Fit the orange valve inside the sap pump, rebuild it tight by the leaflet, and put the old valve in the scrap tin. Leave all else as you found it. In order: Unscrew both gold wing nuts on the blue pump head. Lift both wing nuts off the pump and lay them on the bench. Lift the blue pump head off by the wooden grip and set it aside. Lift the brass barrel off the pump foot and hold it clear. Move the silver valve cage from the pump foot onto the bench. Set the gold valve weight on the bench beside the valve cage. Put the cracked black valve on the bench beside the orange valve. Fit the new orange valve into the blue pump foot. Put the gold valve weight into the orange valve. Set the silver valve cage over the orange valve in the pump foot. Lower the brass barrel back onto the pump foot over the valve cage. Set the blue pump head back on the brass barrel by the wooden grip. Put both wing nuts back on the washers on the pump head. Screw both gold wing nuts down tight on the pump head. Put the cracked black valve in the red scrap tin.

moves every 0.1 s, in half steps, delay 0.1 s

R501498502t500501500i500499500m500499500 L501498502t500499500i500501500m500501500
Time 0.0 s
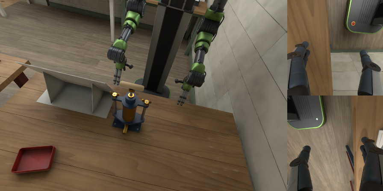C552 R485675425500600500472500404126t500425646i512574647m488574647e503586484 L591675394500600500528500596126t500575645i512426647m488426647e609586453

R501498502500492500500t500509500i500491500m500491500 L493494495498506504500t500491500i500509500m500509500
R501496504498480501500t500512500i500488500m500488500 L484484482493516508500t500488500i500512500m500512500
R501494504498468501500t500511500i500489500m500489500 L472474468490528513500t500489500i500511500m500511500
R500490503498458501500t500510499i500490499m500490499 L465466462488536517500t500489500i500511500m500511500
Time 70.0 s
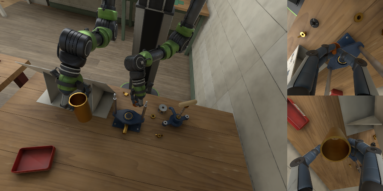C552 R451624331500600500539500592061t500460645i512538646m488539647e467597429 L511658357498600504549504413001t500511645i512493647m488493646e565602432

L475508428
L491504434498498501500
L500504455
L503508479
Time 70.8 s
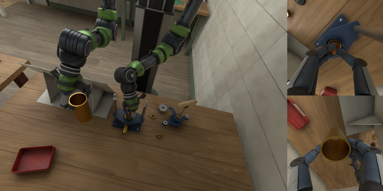C552 R451624331500600500539500592061t500460645i512538646m488539647e467597429 L505662342498600504552505415001t500511645i512493647m488493646e555597419

hold
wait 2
L502498503503500498500
L502500503507500493500
hold
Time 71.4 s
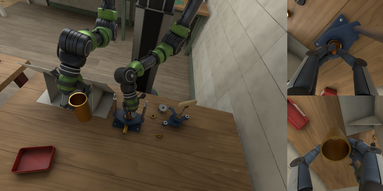C552 R451624331500600500539500592061t500460645i512538646m488539647e467597429 L505662342498600505552505415001t500511645i512493647m488493646e555597419

L501502502
L501508502
L502512503
L502510503
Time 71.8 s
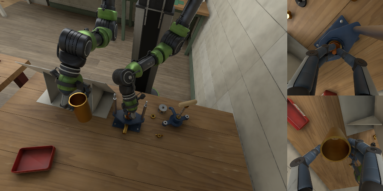C552 R451624331500600500539500592061t500460645i512538646m488539647e467597429 L505663342501600507552506415001t500511645i512493647m488493646e553596417

L502506503
hold
L501502502
hold
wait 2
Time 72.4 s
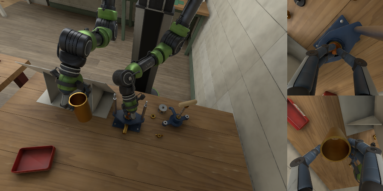C552 R451624331500600500539500592061t500460645i512538646m488539647e467597429 L505664343501600507552506415001t500511645i512493647m488493646e553596417

Lt500499499i500501499m500499500
L503502501t500506500i500493500m500492501
L502504503t500513500i500484499m500484500
L502504503t500515500i500482499m500483500
L501502502i500486500m500487500
Lt500506500
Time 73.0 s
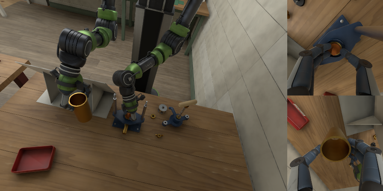C552 R451624331500600500539500592061t500460645i512538646m488539647e467597429 L505665343501600507552506415028t500522645i512477646m488477646e553596417

L503500501t500506501
L503496501t500506501
L503476501t500507501
L504456502
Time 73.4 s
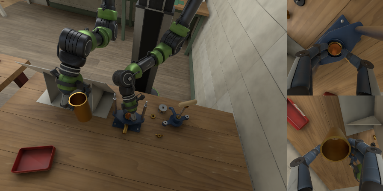C552 R451624332500600500539500592061t500460645i512538646m488539647e467597429 L505665343501600507552506415033t500524645i512474647m488474647e553596417

L502446515t500502501
L504450533t500499500
L506468561t500498500
L514490581
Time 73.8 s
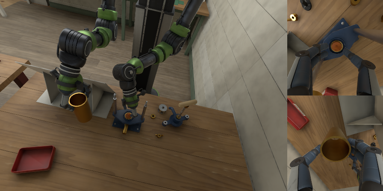C552 R451624331500600500539500592061t500460645i512538646m488539647e467597429 L505656347501600507552505415037t500528646i512474647m488474647e556598421

L531520589
L552542581497500499500
L575554559496500500500
L595554530494500502500
